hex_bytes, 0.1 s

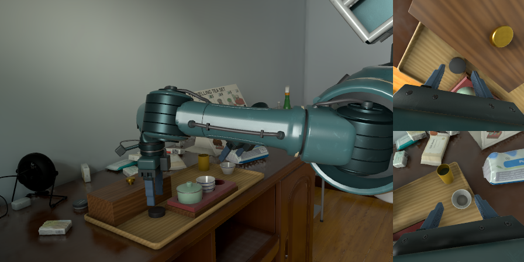R 105 359 1166, -42 77 49, 77 0 64, 74. L -129 378 884, -1 100 0, 19 0 98, 62. Base. Camera 438, -1 22 97, 100 4 0

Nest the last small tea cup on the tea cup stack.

7FE80480A7F781B80B5428008008008008008006F0800800800
